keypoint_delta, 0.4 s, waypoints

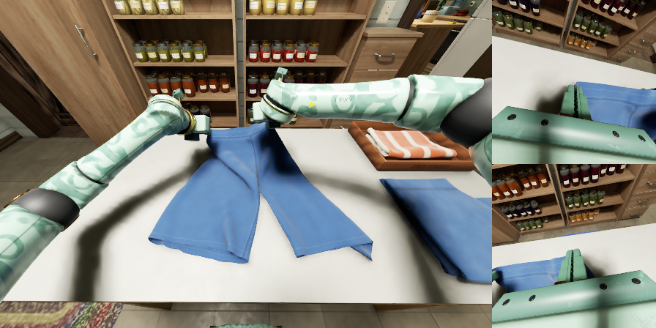R 76 283 494, 1 62 79, 100 -7 4, 2. L -142 342 496, 23 69 69, 97 -17 -16, 3. Base. Head 0 46. Camera 432, 0 72 70, 100 0 0

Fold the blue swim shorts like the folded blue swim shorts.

R502500501504499499495500499 L502499500496502501504500500 B500500500
